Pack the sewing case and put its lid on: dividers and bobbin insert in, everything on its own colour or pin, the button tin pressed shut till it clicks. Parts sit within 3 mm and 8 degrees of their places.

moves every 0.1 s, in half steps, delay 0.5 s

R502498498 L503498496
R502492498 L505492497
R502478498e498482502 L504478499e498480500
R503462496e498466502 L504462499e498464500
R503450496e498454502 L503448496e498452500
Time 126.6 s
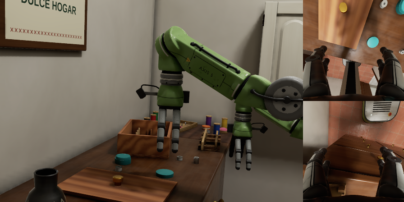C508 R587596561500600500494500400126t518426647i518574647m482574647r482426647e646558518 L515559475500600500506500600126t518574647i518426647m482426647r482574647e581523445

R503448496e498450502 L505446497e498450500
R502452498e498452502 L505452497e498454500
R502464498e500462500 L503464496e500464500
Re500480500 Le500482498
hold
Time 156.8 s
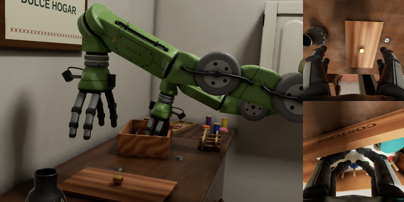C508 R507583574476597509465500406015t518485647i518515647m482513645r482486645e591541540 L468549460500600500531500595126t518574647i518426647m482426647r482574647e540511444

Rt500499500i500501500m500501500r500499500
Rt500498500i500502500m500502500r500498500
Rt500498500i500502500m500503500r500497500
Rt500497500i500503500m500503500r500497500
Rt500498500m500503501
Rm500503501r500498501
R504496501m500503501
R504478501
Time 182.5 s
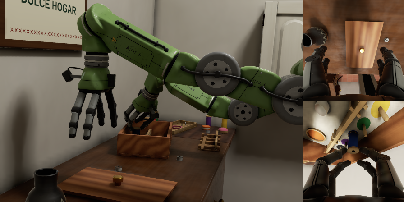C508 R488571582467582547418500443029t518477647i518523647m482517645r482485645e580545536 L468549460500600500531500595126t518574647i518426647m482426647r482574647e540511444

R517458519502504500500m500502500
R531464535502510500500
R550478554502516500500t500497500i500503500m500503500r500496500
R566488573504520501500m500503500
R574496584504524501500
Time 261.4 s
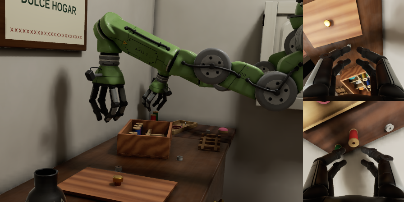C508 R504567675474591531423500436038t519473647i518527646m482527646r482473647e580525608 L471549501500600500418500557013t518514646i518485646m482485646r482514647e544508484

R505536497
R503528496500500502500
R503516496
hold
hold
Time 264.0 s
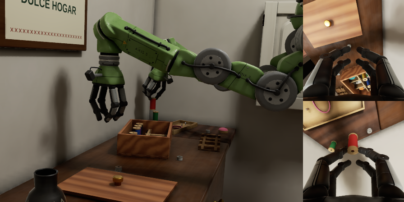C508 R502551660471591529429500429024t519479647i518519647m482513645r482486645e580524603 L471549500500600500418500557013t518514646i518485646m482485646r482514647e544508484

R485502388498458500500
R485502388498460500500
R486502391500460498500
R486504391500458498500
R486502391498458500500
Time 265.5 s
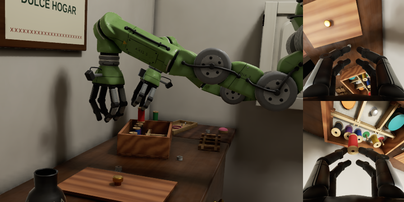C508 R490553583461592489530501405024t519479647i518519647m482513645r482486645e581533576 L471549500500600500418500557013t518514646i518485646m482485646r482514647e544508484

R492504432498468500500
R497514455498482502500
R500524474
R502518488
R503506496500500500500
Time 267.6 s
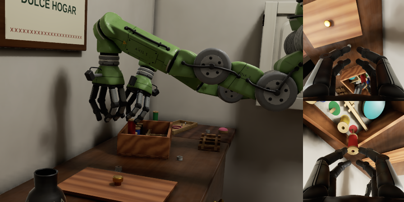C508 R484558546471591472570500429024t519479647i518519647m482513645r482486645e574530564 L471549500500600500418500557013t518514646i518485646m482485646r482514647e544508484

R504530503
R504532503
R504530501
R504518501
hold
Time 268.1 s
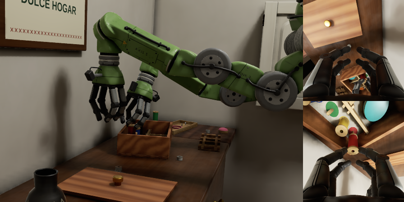C508 R485563546470591471570501429024t519479647i518519647m482513645r482486645e576534564 L471549500500600500418500557013t518514646i518485646m482485646r482514647e544508484

hold
R502500500
Rt500504499i500495499
Rt500501500i500498500
Rt500499500i500501500r500499500
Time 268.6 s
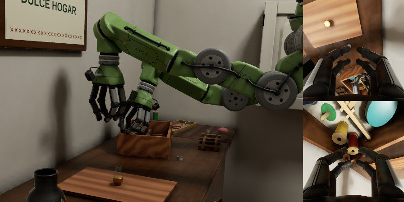C508 R485570546469591471570501429024t519479647i518519647m482513645r482486645e578537564 L471549500500600500418500557013t518514646i518485646m482485646r482514647e544508484

Rt500499500i500501500m500502500r500498500
Rt500498499i500502499m500503500r500497500
Rt500497499i500502499m500504500r500497500
Rt500497500i500503500m500505501r500496500
Rt500499500m500506501
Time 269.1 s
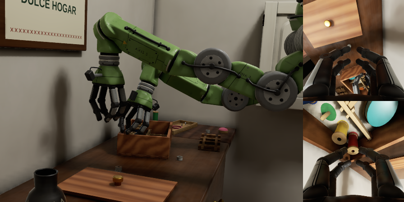C508 R485571546469591471570501429025t519479647i518520647m482513645r482486645e578537564 L471549500500600500418500557013t518514646i518485646m482485646r482514647e544508484

R504496501
R505478505i500502500m500505501
R506462513i500502500
R506458529500508502500i500501500m500503501r500498501
R509470546500516502500t500498500i500503500m500505501r500494501
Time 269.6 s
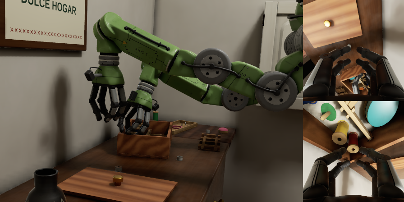C508 R484571546469591471570501429030t519475647i518522646m482515644r482483645e578537564 L471549500500600500418500557013t518514646i518485646m482485646r482514647e544508484

R516484571498526502500t500497500m500506501r500493501
R518492596498532502500
R522498609498536502500
R521498612499538504500
R522500610499538504500
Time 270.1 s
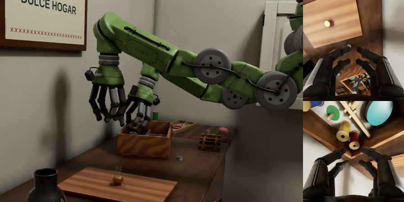C508 R485565549468591472569502427033t519475647i518524647m482521646r482481645e577536565 L471549500500600500418500557013t518514646i518485646m482485646r482514647e544508484

R520500610499536504500r500499500
R520498608499536504500
R520498610500536502500
R520500608500538502500
R520498610499538504500
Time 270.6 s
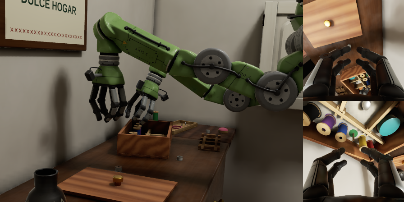C508 R489563572459589480546501411038t519473647i518527647m482526647r482474646e583540573 L471549500500600500418500557013t518514646i518485646m482485646r482514647e544508484

R520500610499538504500
R520498608499536504500
R520498608501536504500
R520498608503538505500
R520498606504538503500
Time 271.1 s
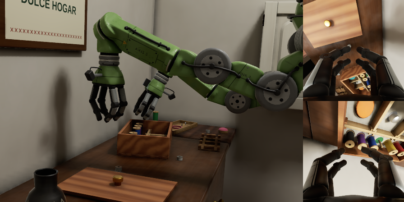C508 R492563598453588492519501402038t519473647i518527647m482526647r482473646e588542581 L471549500500600500418500557013t518514646i518485646m482485646r482514647e544508484

R520498606502538502500
R518496608503536505500
R518498610503538505500
R518498608503538505500
R520498606504538503500
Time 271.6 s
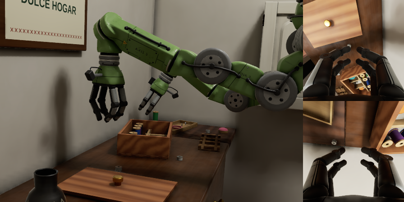C508 R497563630450586509482500402038t519473647i518527647m482526647r482473646e590542590 L471549500500600500418500557013t518514646i518485646m482485646r482514647e544508484

R520498606504536503500
R518496608503536505500
R518496608503538505500
R517496602503536505500
R515498585504534503500
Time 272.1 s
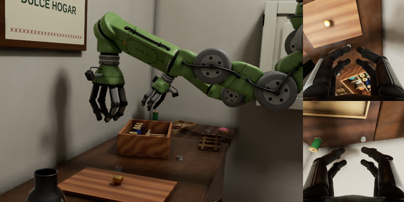C508 R501563655453585525454501411038t519473647i518527647m482526647r482473646e589538599 L471549501500600500418500557013t518514646i518485646m482485646r482514647e544508484

R512500565504528503500
R508510542504516503500
R505520523
R503518507
Re495486503
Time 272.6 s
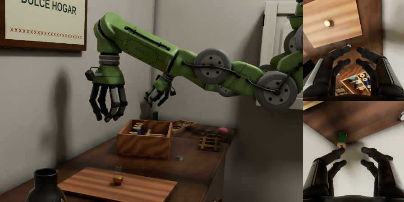C508 R506563687463583541426500433038t519473647i518527647m482526647r482473646e585529611 L471549501500600500418500557013t518514646i518485646m482485646r482514647e544508484

R503498496500500500500
hold
R503496496
hold
hold
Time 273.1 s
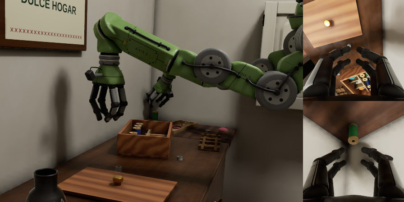C508 R507567698467582547418500443038t519473647i518527647m482526647r482473646e584524615 L471549501500600500418500557013t518514646i518485646m482485646r482514647e544508484

R503496494
R501496492
R501496492
hold
hold
hold
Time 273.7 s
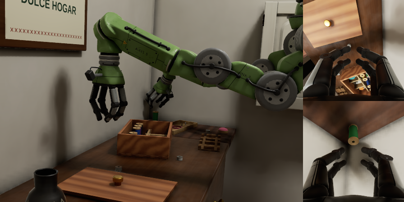C508 R507567698467582547418500443038t519473647i518527647m482526647r482473646e584523615 L471549501500600500418500557013t518514646i518485646m482485646r482514647e544508484

R505516497
R504532499
R504538499
R502526498
R503516496
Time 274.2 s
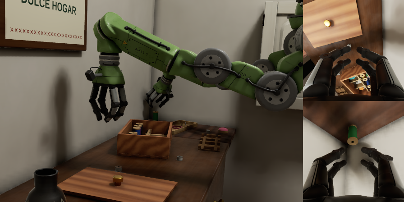C508 R507566698467582547418500443038t519473647i518527647m482526647r482473646e584524615 L471549501500600500418500557013t518514646i518485646m482485646r482514647e544508484

hold
hold
Rt500503500i500497500m500497500r500502500
Rt500508500i500495500m500495500r500508500
Ri500495500r500510500
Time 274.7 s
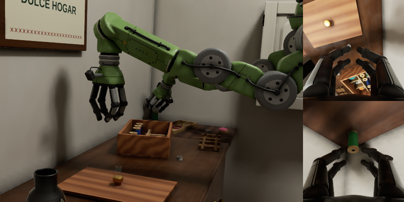C508 R507574698467582547418500443038t519473647i518527647m482526647r482473646e584525615 L471549501500600500418500557013t518514646i518485646m482485646r482514647e544508484

Ri500495500m500495500r500504500
Rt500504500i500495500m500495500r500504500
Rt500501500i500499500m500498500r500500501
Rt500504499i500495498m500496499r500505499
hold
R505494497t500505498i500493498m500496499r500505498
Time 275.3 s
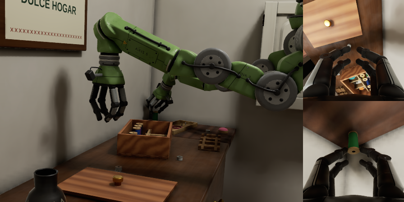C508 R507574698467582547418500443027t519479647i518523647m482522647r482480646e584526615 L471549501500600500418500557013t518514646i518485646m482485646r482514647e544508484

R503476492
R502456488
R498440473
R497438455
R490448430500502500500
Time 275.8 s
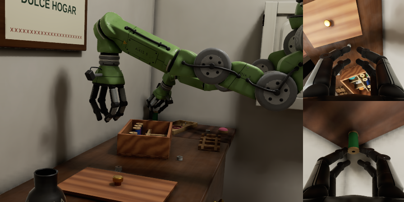C508 R507574698467582547418500443025t519480647i518521646m482517646r482485646e584526615 L471549501500600500418500557013t518514646i518485646m482485646r482514647e544508484

R487464411
R485478397
R484482390
R483486386
R483484386
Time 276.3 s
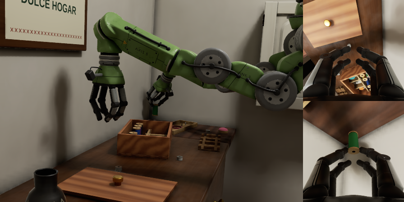C508 R507562692467582547418500443024t519481646i518521647m482515645r482486645e584526612 L471549501500600500418500557013t518514646i518485646m482485646r482514647e544508484

R483484386
R483484386
R483486386
R483486388
R483486386
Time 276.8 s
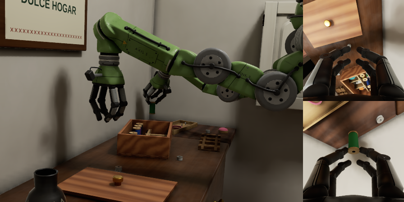C508 R502557665467582548418500443024t519481646i518521647m482515645r482487645e584534599 L471549501500600500418500557013t518514646i518485646m482485646r482514647e544508484

R483486388
R483484386
R483486388
R485484388
R484484390
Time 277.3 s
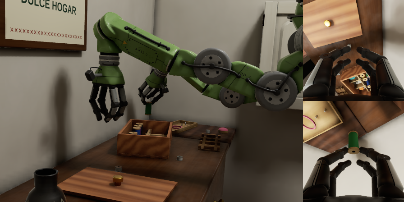C508 R498554637467582548417500443024t519481646i518521647m482515645r482487645e583538585 L471549500500600500418500557013t518514646i518485646m482485646r482514647e544508484

R485484388
R484486390
R484486392
R485488399
R489498415
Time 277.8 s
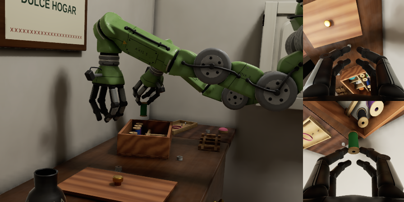C508 R493550609468582548417500444024t519481646i518521647m482515645r482487645e581537572 L471549500500600500418500557013t518514646i518485646m482485646r482514647e544508484

R494512434
R497528453
R497540467
R501546482
R503540492
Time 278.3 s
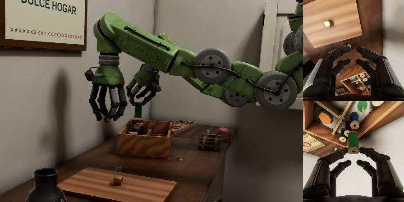C508 R489547584468582548417500444024t519481646i518521647m482515645r482487645e577533559 L471549500500600500418500557013t518514646i518485646m482485646r482514647e544508484

R504524499
hold
hold
R504498501
hold
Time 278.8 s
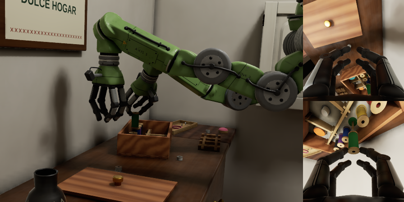C508 R487556571468582548417500444024t519481646i518521647m482515645r482487645e577535553 L471549500500600500418500557013t518514646i518485646m482485646r482514647e544508484

R504498503
R503498505
hold
Re504490503
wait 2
R504506503
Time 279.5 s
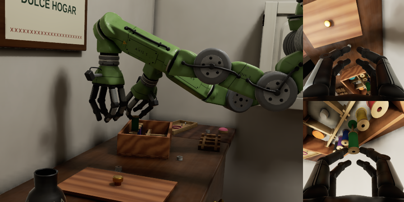C508 R487558571468582547417500443024t519481646i518521647m482515645r482487645e578537553 L471549500500600500418500557013t518514646i518485646m482485646r482514647e544508484

R504514503
R504518503
R504518501
R504520501
R504524501
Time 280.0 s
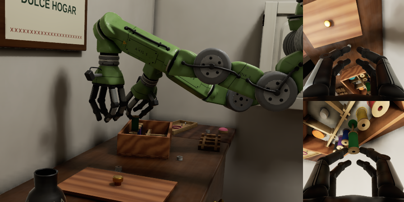C508 R487558572468582547418500443024t519481646i518521647m482515645r482487645e578536553 L471549500500600500418500557013t518514646i518485646m482485646r482514647e544508484

R504530501
R504532503
R502530500
R502526500
R504516501
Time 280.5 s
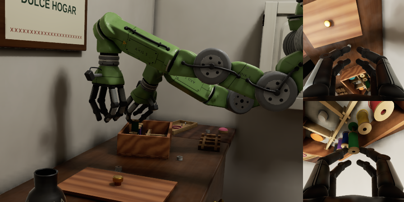C508 R487563572468582547417500444024t519481646i518521647m482515645r482487645e579538554 L471549500500600500418500557013t518514646i518485646m482485646r482514647e544508484

hold
hold
hold
Rt500502499i500497499
Rt500499500i500499500
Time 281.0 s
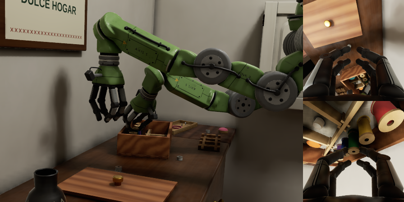C508 R487571572468582548417500444024t519481646i518521647m482515645r482487645e580542554 L471549500500600500418500557013t518514646i518485646m482485646r482514647e544508484

Ri500501500m500501500r500499500
Rt500499500i500502500m500502500r500498500
Rt500498500i500503500m500503500r500497500
Rt500497500i500503500m500504500r500496500
Ri500502500m500505501r500494501
Ri500499500m500505501r500494501
R504488503i500499500m500504501r500495501
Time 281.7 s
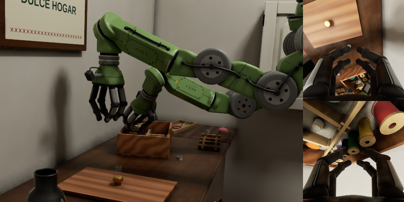C508 R487571572468582547417500444026t519479647i518522647m482515645r482486645e581542554 L471549500500600500418500557013t518514646i518485646m482485646r482514647e544508484

R503466505m500504501
R506444511
R515432522r500498501
R524440540498500498500
R532456555493502495500
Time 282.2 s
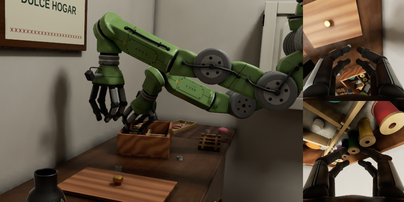C508 R487571572468582547417500444032t519476647i518525647m482519646r482480645e581542554 L471549500500600500418500557013t518514646i518485646m482485646r482514647e544508484

R540476573487502492500t500495500i500505500m500506500r500494500
R547498590481504489500t500489500i500511500m500512500r500489500
R551514601480504487500t500489500i500511500m500512500r500488500
R553520603482504487500r500492500
R555522601483504489500
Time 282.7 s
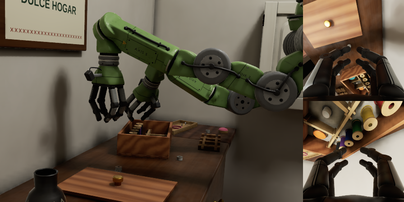C508 R489559576468582547418500443032t519476647i518524647m482523647r482477647e580539556 L471549500500600500418500557013t518514646i518485646m482485646r482514647e544508484

R556522599483504489500i500502500
R556522599483504489500
R556524599485504490500
R555524601485504490500
R555522601483504489500
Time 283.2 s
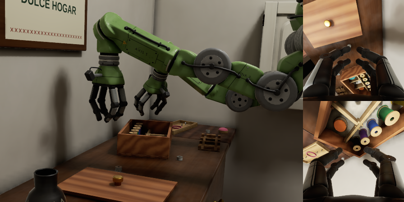C508 R501559598476591535416499445053t519465647i518534647m482535647r482465647e584539569 L471549500500600500418500557013t518514646i518485646m482485646r482514647e544508484

R553522601483504489500
R554522599485504490500
R556522599485504490500
R556522599485504490500
R551520593485504490500
